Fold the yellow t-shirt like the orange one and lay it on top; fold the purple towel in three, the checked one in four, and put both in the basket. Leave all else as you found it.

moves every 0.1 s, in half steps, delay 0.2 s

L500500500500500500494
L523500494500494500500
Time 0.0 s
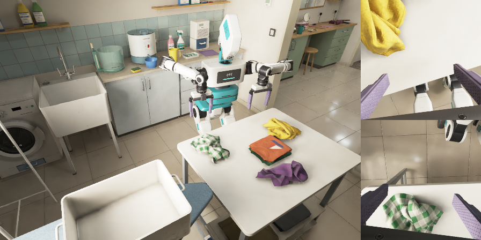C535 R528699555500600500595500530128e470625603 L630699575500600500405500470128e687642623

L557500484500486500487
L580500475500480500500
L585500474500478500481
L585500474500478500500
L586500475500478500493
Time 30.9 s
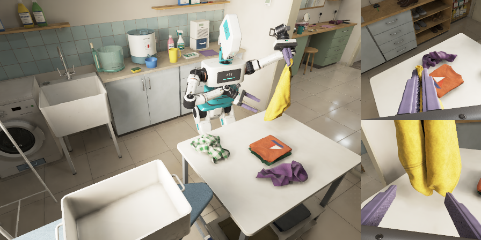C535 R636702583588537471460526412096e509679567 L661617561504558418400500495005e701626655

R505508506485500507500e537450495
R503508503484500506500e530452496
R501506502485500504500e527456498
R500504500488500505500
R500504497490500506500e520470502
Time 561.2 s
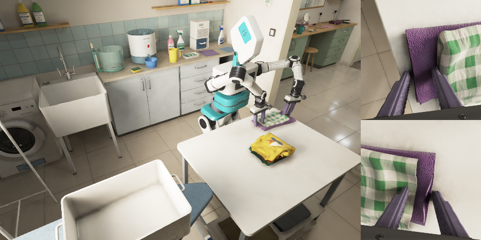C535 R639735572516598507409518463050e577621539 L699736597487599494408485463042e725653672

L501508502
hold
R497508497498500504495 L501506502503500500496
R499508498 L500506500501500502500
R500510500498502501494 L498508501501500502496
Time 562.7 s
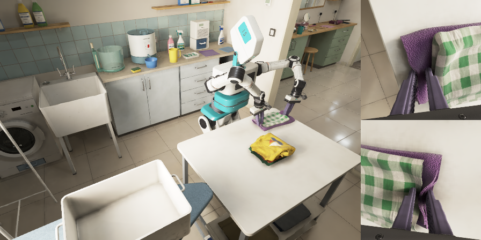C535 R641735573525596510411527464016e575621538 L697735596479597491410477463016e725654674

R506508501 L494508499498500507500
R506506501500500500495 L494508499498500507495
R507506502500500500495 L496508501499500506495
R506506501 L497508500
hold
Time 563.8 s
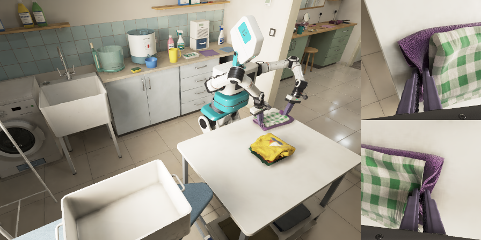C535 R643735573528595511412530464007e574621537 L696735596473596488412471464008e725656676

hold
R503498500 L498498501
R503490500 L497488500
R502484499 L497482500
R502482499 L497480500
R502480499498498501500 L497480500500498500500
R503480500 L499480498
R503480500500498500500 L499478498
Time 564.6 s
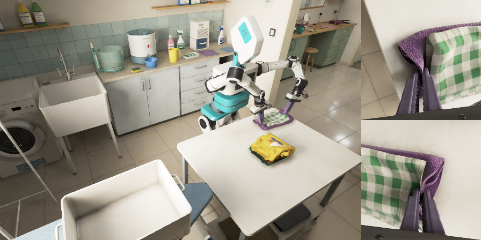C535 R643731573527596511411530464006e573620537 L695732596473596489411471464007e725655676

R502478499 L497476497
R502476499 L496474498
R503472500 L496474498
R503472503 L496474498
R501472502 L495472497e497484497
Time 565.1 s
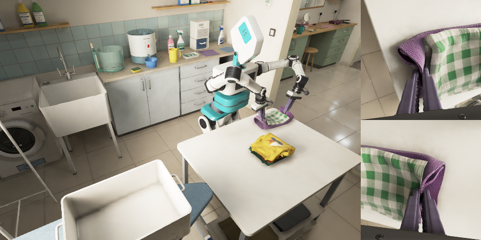C535 R644725573527596511412529463006e570619537 L694725595473596488412471463007e725653677

R503472500 L495470497
R503472500 L496472498
R504472502 L496472498
R503474500 L496474498
R501484502 L497484500
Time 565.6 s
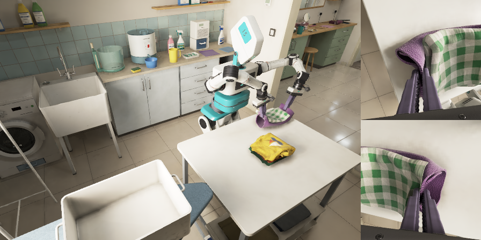C535 R644718573527596511412529463006e566617537 L693718595473596489412471463007e724650676

hold
R500500500 L500500500
R500500500
hold
hold
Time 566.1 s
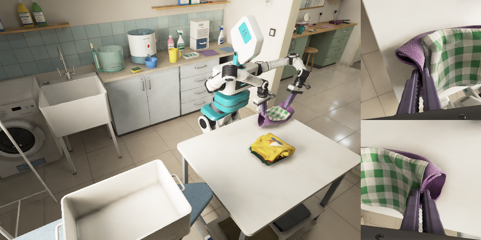C535 R645714574527596511412529463006e565617538 L693714594473596489412471463007e724649676

L500500500
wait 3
R496484493500498500500 L496484495500498500500
R496470485500496503500 L492468491502496499500
R495462481500496503500 L493462488502496499500
R493462482498496501500 L493464488502496499500
R493462482497496503500 L491464489500496497500
R493464482498496504500 L491462489500496497500
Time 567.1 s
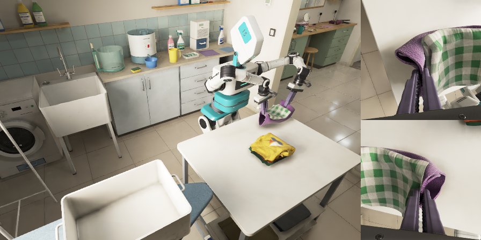C535 R644709571525596512412528461006e562617537 L691709593474596489412472461007e724647674

R494464484500496503500 L492464491502496499500e493474485
R496464483500496503500 L494464490503496497500
R493464482497496503500 L491462489
R493464482497496503500 L490464488500496497500
R491466476500496503500 L487468485500494497500
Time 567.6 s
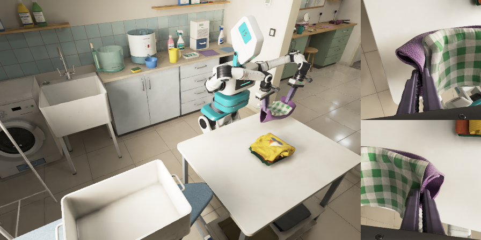C535 R642700567523597512413526458006e557617536 L690700590477597489413474458007e722641670

R488470471500496503500 L485470479502494499500
R486472467497494503500 L482472476502494499500
R487472469497494503500 L484472477503494497500
R487472469500494503500 L482470478503494497500
R486472467500494503500 L481470477500494497500
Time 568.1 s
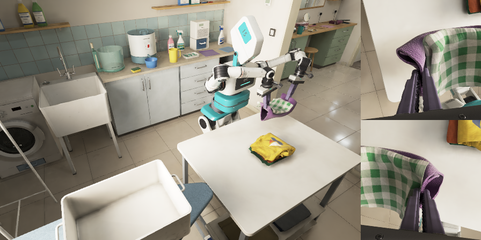C535 R639690560520597511414523454006e553617536 L686690585480597489415477454007e720635664

R486472467497496503500 L482472476500494497500
R487472469497496503500 L482472478502494499500e484472474
R487472469497494503500 L482470478502494499500
R486472467498494504500 L484472477500494497500
R486470467498494504500 L482472476500494497500
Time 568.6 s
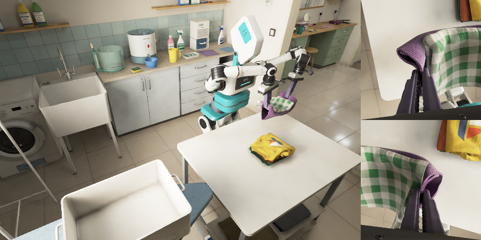C535 R636683552518598511416521450006e549617535 L681683579482598489416479449007e717628656

R487472469498494501500 L482470476502494499500
R486472470498494501500 L481470477502494499500
R486474470497496503500 L483474480500496497500
R493484482 L490484488500498497500
R498494494498498501500
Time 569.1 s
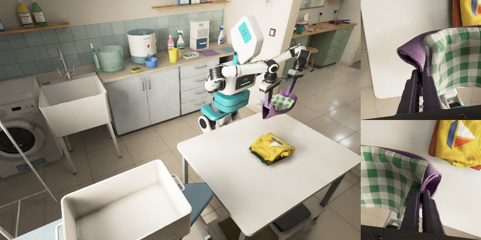C535 R632674542515598510419518445006e547617535 L676674572485598490419482444007e712623648

hold
hold
hold
hold
hold
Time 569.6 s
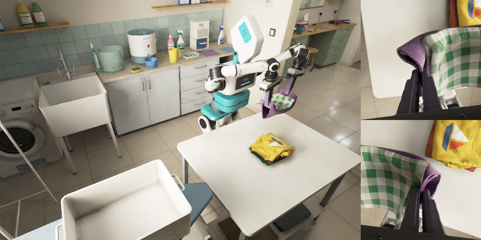C535 R631672540514599510419517443006e547617535 L674672571486598490419483444007e710621647

hold
hold
hold
hold
hold
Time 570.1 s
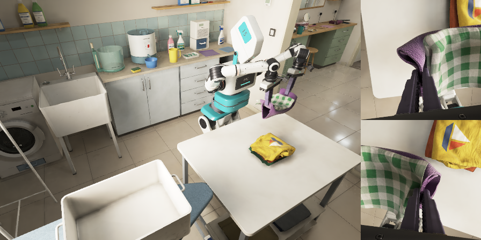C535 R631672540514599510419517443006e547617535 L674672571486598490419483444007e710621647

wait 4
R500498500e498494504 L500498500
R500490500e498484504 L500490500e496486501
R500476500500500500500e500474503 L500476500e496472501
R500462500e500464500 L500462500e497462500
R500452500e501458502 L501452502e499456498
R500446500e501454502 L501446502e496454498
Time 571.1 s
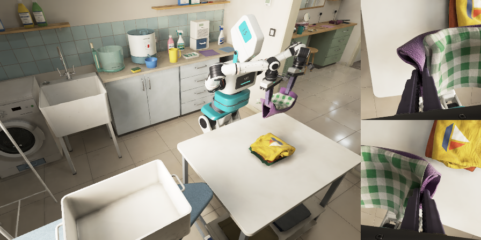C535 R631670540514599510419517444006e547614536 L674670571486598490419482444007e710618647

R500452500e501456502 L500452500e499456498
R500460500e500458500 L500460500e499458498
R500462500e500460500 L500462500e500460500
R500460500e500460500 L500460500e500460500
R500460500e499460498 L501460502e500460500
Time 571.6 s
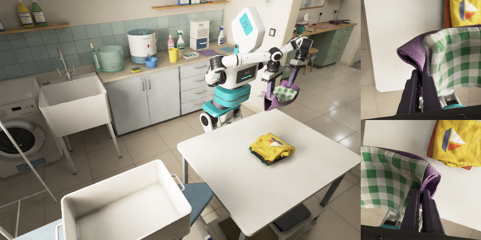C535 R631658540514599510419517444006e547602536 L674658571486598489419482444007e709607647

R500460500e500460500 L501460502e500458500
R500460500e500460500 L500460500e499458498
R500460500e500460500 L500460500e499458498
R500460500e500460500 L500460500e499460498
R500466500e499462498 L500466500e502462499
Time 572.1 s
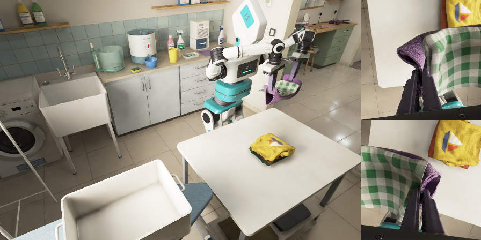C535 R631647540514599510419517444006e547591536 L674647571486598490419483444007e709595647

R500478500e497466497 L500478500e503468500
R499492498
R499498498 L500498500
hold
hold
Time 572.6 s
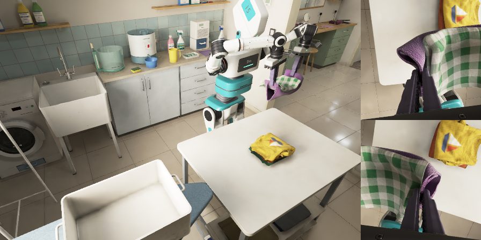C535 R631639540514599510419517444006e547583536 L674639571486598489419483444007e710587647

hold
hold
hold
hold
B499500500
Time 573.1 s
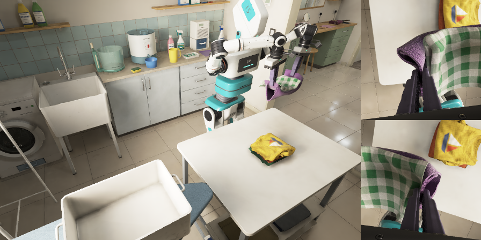C535 R631638540514599510419517444006e547583536 L674638571486598490419483444007e710587647

B498500500
B497500500
B496500500
B494500500
B493500500
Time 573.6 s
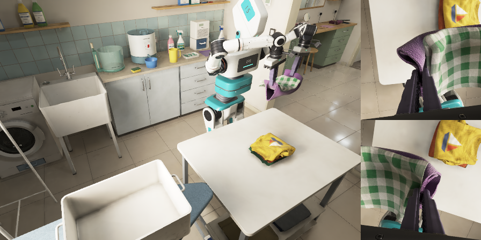C535 R631638541514599510419517444006e547583536 L674638571486598490419483444007e709587647

B493500500
B492500500
B491500500
B491500500
B490500500
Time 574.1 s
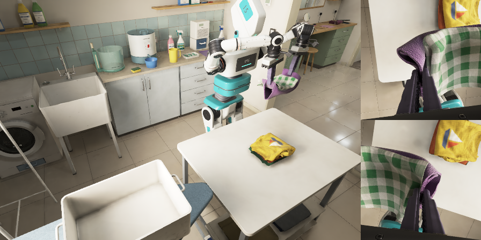C535 R628639544514599510419517444006e545583539 L672638575486598490419483444007e707587650

B490500500
B489500500
B489500500
B490500500
B490500500
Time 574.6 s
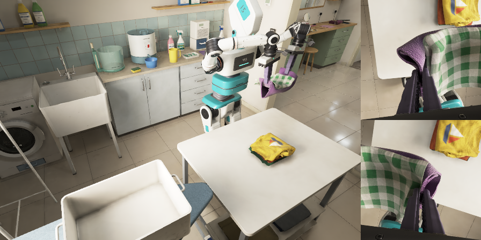C535 R625638549514599510419517444006e541583544 L668638579486598490419483444007e704587655

B490500500
B490500500
B491500500
B492500500
B492500500
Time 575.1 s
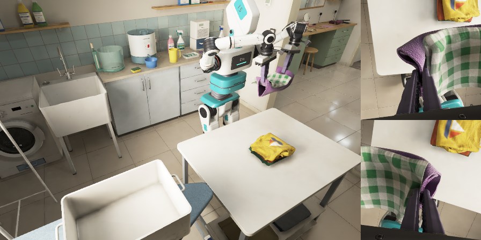C535 R622638553514599510419517444006e538583548 L665638584486598490419483444007e701587659

B493500500
B494500500
B495500500
B496500500
hold
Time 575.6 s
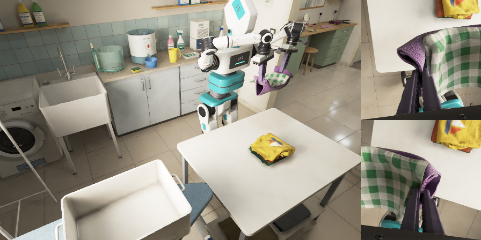C535 R620638556514599510419517444006e536583552 L663638587486598489419483444007e699587663

hold
B500500500
B499500498
B499500495
B499500493
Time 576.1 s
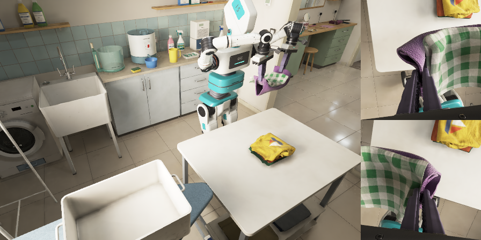C535 R619638557514599510419517444006e535583553 L663638588486598490419483444007e698587664

R500500500 B499500491
B498500488
B498500486
B498500485
B498500485
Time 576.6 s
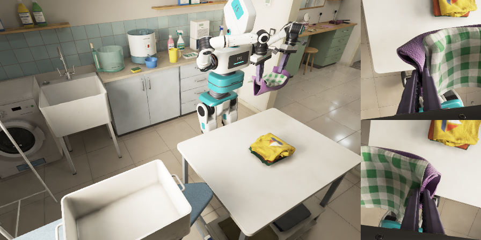C535 R616638556514599509418517446006e532583555 L660638586486598490417482446007e698587661

B498500484
B498500483
B498500483
B498500484
B498500485
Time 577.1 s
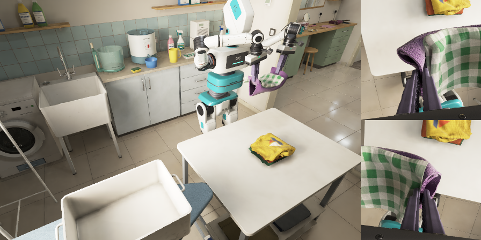C535 R608638555515599508414517452006e525583559 L654638582485598491414483452007e697587654

B498500486
B498500488
B499500490
B499500492
B499500494
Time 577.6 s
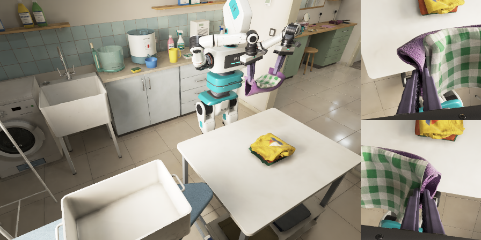C535 R602638555515599508412517456006e519583563 L650638579485598492412483456007e696587649

B499500496
hold
B500500498
B500500496
B499500493
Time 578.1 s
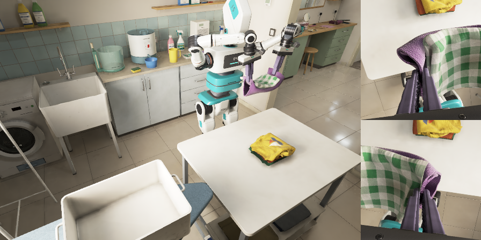C535 R600638555515599507411517457006e517583564 L648638578485598492411483458007e696587647

B499500490
B498500488
B498500487
B498500486
B498500484
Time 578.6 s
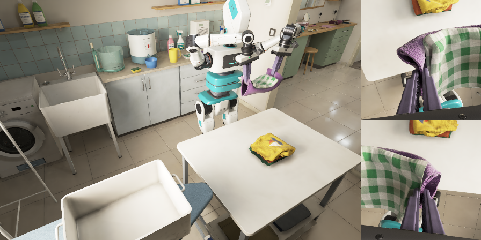C535 R597638555516599507410517460006e514583567 L645638576484598492410483460007e695587644

B498500483
B498500483
B498500484
B498500484
B498500485
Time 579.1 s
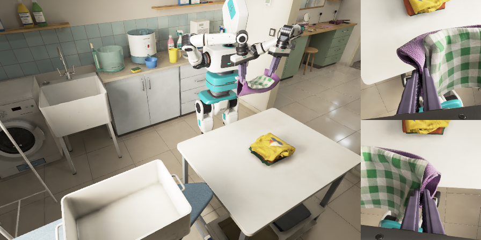C535 R590638555516599506408517466006e508583572 L639638573484598494408483466007e693587638

B498500486
B498500488
B499500491
B499500493
B500500496
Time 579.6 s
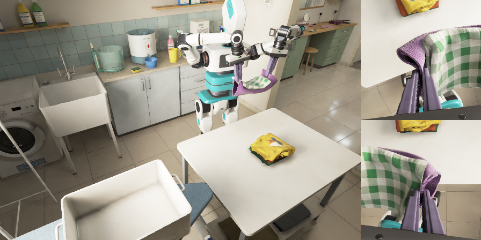C535 R584638555516599505406517471006e503583577 L635638571484598494406483471007e691587633

hold
B500500499
B499500496
B499500493
B499500491
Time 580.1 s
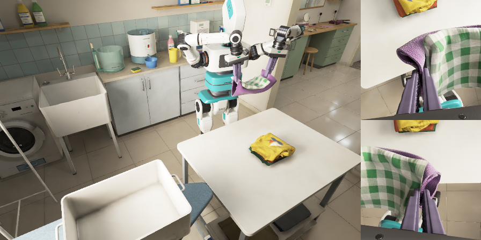C535 R582638555516599505406517472006e501583578 L633638571483598495406483472007e691587631

B499500490
B498500488
B498500486
B498500484
B498500483
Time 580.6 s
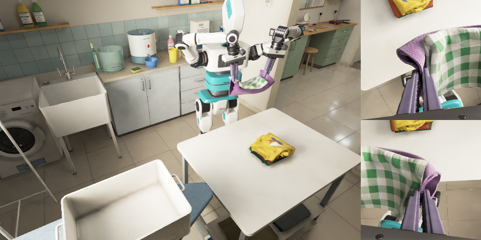C535 R579638556516599504405517475006e498583581 L630638569483598495405483475007e690587628

B498500483
B498500484
B498500484
B498500485
B498500486
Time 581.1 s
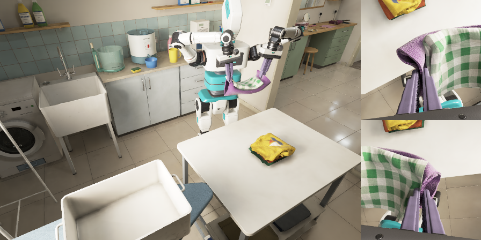C535 R571638557517599503403517482006e493583587 L623638567483598496403483482007e687587622

B498500487
B498500489
B499500492
B499500495
hold
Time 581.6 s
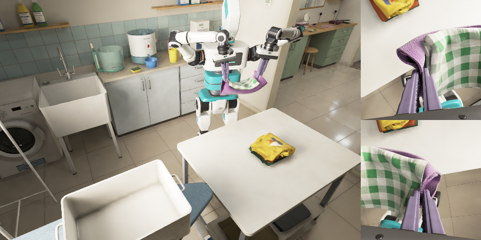C535 R565638559517599502402517486006e489583593 L618638566483598497402483486007e684587618

B500500499
B500500497
B500500495
L500500500 B499500492
B498500490
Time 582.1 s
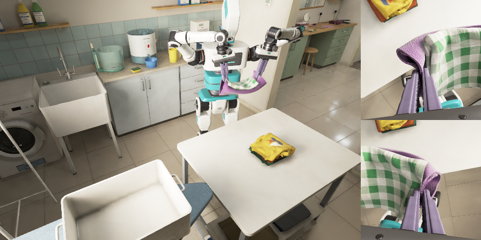C535 R564638559517599502402517488006e488583594 L617638566483598497402483488007e684587617

B498500488
B498500487
B498500485
B498500484
B498500483
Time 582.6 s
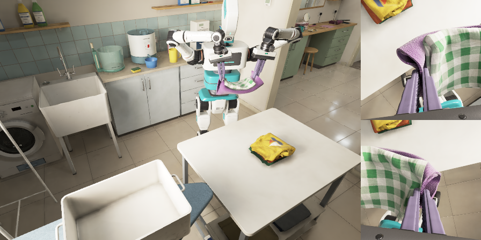C535 R560638561517599501402517492006e485583599 L612638565483598498402483492007e682587613

B498500483
B498501484
B498501484
B498500485
B498499487
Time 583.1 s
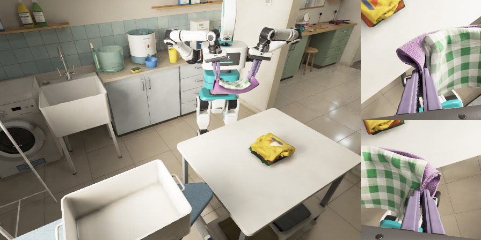C535 R553638563517599500401517498006e481583606 L606638564483598499402483498007e678587608

B499500489
B499500491
B499500493
B499500496
hold
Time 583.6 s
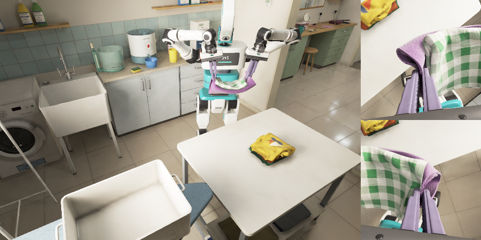C535 R548638565517599500401517502006e478583611 L601638564483598500402483502007e675587604

B500500498
B500500496
B499500494
B499500492
B499500489
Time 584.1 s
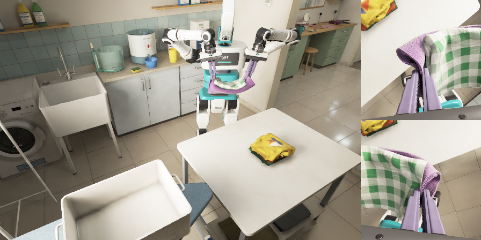C535 R547638565517599499402517503006e478583613 L600638564483598500402483503007e674587603

B498500487
B498500485
B498500484
B498500484
B498500484
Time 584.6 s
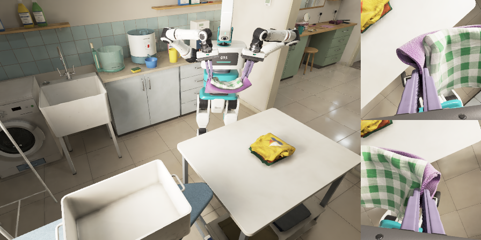C535 R542638568517599499402517508006e475583618 L595638564483598501402483508007e671587600

B498500484
B498500484
B498500484
B498500486
B498500488
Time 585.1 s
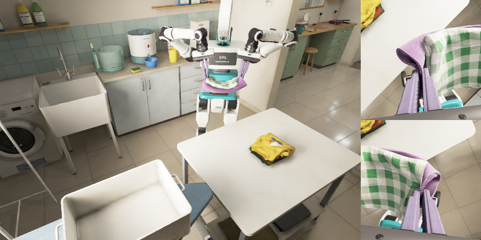C535 R536638571517599498402517514006e472583625 L589638564483598502403483514007e667587595

B499500490
B499500492
B499500494
hold
B500500499
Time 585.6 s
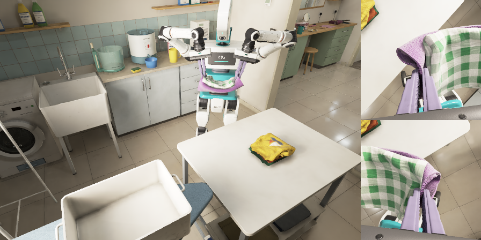C535 R532638574517599497403517518006e470583631 L585638564483598503403483518007e664587592

B500500498
B499500495
B499500492
B499500490
B499500488
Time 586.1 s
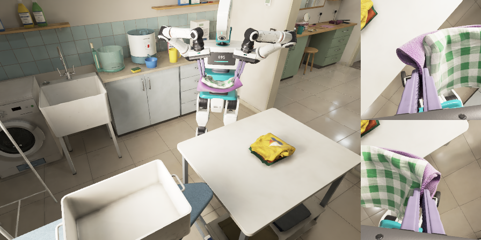C535 R531638574517599497403517519006e470583632 L583638565483598503403483519007e663587592

B498500486
B498500485
B498500484
B498500484
B497500483
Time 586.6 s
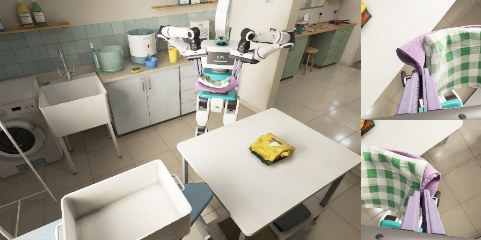C535 R526638578517599496404517524006e468583638 L578638565483598504405483524007e659587588

B498500483
B498500484
B498500486
B498500487
B499500489
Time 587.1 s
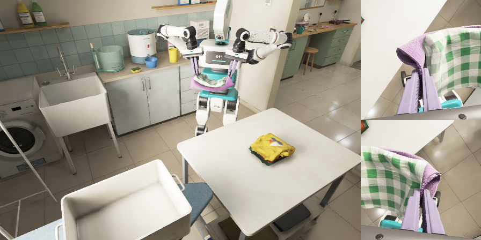C535 R521638583516599495406517530006e467583646 L571638567483598505406483530007e654587585

B499500491
B499500494
B499500496
hold
B500500498
